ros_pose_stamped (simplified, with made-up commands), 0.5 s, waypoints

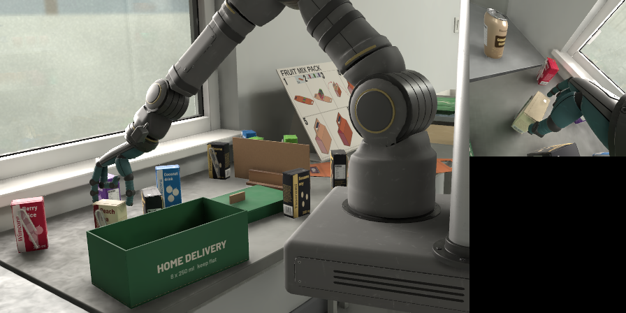R 568 32 103, -1 21 -98, 100 3 0, 43, tips 13 2 105, 13 77 105, 5 37 62. Base. Camera -62 855 408, 40 -89 -23, -91 -40 -4
pose: {position: {x: 0.5681, y: 0.0316, z: 0.1034}, orientation: {x: -0.693, y: -0.713, z: -0.071, w: 0.075}}
gripper: {position: 0.0427}
thumb: {thumb_x: 0.0129, thumb_y: 0.0017, thumb_z: 0.1048}
index: {index_x: 0.0126, index_y: 0.0772, index_z: 0.1052}
middle: {middle_x: 0.0052, middle_y: 0.0367, middle_z: 0.0623}
base: {forward: 0.0000, left: 0.0000, turn_left: 0.000}

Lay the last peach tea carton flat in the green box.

pose: {position: {x: 0.5670, y: 0.0313, z: 0.0902}, orientation: {x: -0.693, y: -0.713, z: -0.071, w: 0.075}}
gripper: {position: 0.0426}
thumb: {thumb_x: 0.0129, thumb_y: 0.0018, thumb_z: 0.1048}
index: {index_x: 0.0126, index_y: 0.0775, index_z: 0.1051}
middle: {middle_x: 0.0052, middle_y: 0.0367, middle_z: 0.0615}
